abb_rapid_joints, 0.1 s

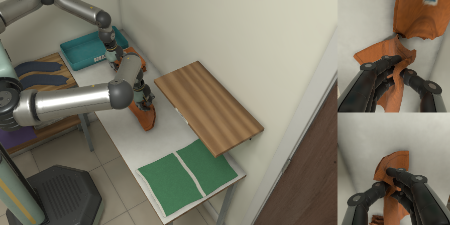R joints 95 27 -113 90 -64 -5 -26, 599 -150 916, 18 0 -98, -98 1 -18, 1, tips 0 -14 145, 23 -4 144, 0 5 149, -23 -4 145. L joints 90 26 -103 86 -71 -8 -30, 609 139 926, 18 0 -98, 98 1 18, 2, tips 0 17 145, 23 5 144, 0 -3 148, -23 3 145. Torso joints 795. Base. Camera 151 -1064 2130, 33 53 -78, 85 -53 1
T_ROB_R: MoveAbsJ [94.6,27.3,-113.2,90.3,-64.2,-5.3,-26.5], vmax, fine, tool0;
T_ROB_R: g_MoveTo 1.4;
T_ROB_R: Set_thumb [0.0,-14.5,144.8];
T_ROB_R: Set_index [23.0,-4.3,144.4];
T_ROB_R: Set_middle [0.0,4.6,148.6];
T_ROB_R: Set_ring [-23.0,-4.5,144.7];
T_ROB_L: MoveAbsJ [89.7,26.5,-103.4,86.2,-71.3,-8.5,-29.8], vmax, fine, tool0;
T_ROB_L: g_MoveTo 2.3;
T_ROB_L: Set_thumb [0.0,16.7,144.6];
T_ROB_L: Set_index [23.0,4.5,144.2];
T_ROB_L: Set_middle [0.0,-3.3,147.8];
T_ROB_L: Set_ring [-23.0,2.9,145.4];
Set_torso [795.0];
Set_base [0.0,0.0,0.0];

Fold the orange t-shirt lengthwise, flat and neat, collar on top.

T_ROB_R: MoveAbsJ [94.5,27.3,-113.2,90.3,-64.1,-5.4,-26.5], vmax, fine, tool0;
T_ROB_R: g_MoveTo 0.0;
T_ROB_R: Set_thumb [0.0,-1.3,139.0];
T_ROB_R: Set_index [23.0,-7.1,143.8];
T_ROB_R: Set_middle [0.0,-6.4,142.7];
T_ROB_R: Set_ring [-23.0,-6.8,143.0];
T_ROB_L: MoveAbsJ [89.5,26.5,-103.5,86.2,-71.2,-8.6,-29.8], vmax, fine, tool0;
T_ROB_L: g_MoveTo 0.0;
T_ROB_L: Set_thumb [0.0,4.6,139.8];
T_ROB_L: Set_index [23.0,6.3,142.8];
T_ROB_L: Set_middle [0.0,7.0,143.1];
T_ROB_L: Set_ring [-23.0,6.8,143.4];
Set_base [-0.1,0.0,0.0];
